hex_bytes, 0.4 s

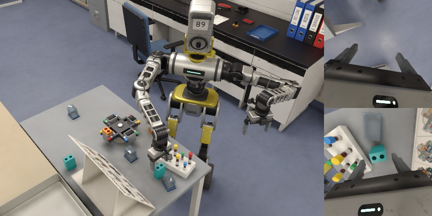R 7 1108 905, 0 100 0, -74 0 -67, 76. L 493 1028 1059, 0 100 0, 98 0 20, 110. Base. Camera 1202, 1 64 77, 100 -2 0

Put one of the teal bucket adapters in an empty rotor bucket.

7FE8028DE8008008004F2800800800800800800000800800800
